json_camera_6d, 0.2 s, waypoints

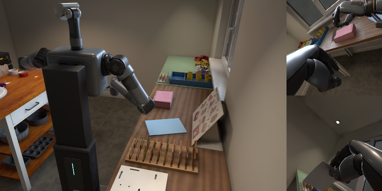R -131 -140 1722, 32 3 95, 25 -97 -5, 0, tips 17 42 123, 24 54 124, 6 56 124, -13 54 121. L -374 -130 1740, 11 87 47, -92 26 -28, 16, tips 16 -31 124, 25 -63 124, 6 -63 125, -13 -40 67. Base. Camera 891, 2 -90 -44
{"right": {"position": [-0.131, -0.140, 1.722], "rotation": [-0.915, -0.253, 0.315, 0.249, -0.967, -0.051], "gripper": 0.000, "thumb": [0.017, 0.042, 0.123], "index": [0.024, 0.054, 0.124], "middle": [0.006, 0.056, 0.124], "ring": [-0.013, 0.054, 0.121]}, "left": {"position": [-0.374, -0.130, 1.740], "rotation": [0.368, 0.407, -0.836, -0.924, 0.262, -0.279], "gripper": 0.016, "thumb": [0.016, -0.031, 0.124], "index": [0.025, -0.063, 0.124], "middle": [0.006, -0.063, 0.125], "ring": [-0.013, -0.040, 0.067]}, "base": [0.000, 0.000, 0.000]}

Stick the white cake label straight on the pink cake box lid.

{"right": {"position": [-0.131, -0.140, 1.722], "rotation": [-0.915, -0.252, 0.315, 0.249, -0.967, -0.051], "gripper": 0.000, "thumb": [0.019, 0.049, 0.120], "index": [0.023, 0.046, 0.121], "middle": [0.006, 0.053, 0.123], "ring": [-0.013, 0.054, 0.121]}, "left": {"position": [-0.374, -0.130, 1.740], "rotation": [0.368, 0.408, -0.835, -0.924, 0.261, -0.280], "gripper": 0.016, "thumb": [0.016, -0.031, 0.124], "index": [0.025, -0.063, 0.125], "middle": [0.006, -0.063, 0.125], "ring": [-0.013, -0.040, 0.067]}, "base": [0.000, 0.000, 0.130]}
